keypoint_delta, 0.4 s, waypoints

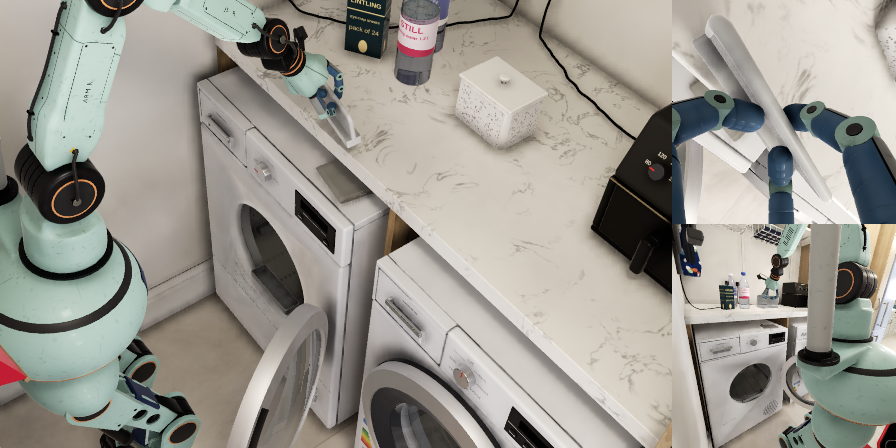R 46 1130 1385, 54 78 32, 77 -31 -55, 19, tips 0 -23 133, 5 3 146, -22 9 133. Camera 2201, 3 74 68, 100 -4 0

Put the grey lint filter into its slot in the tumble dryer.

R399512481471511500471516515t500501500i489493492m502502499
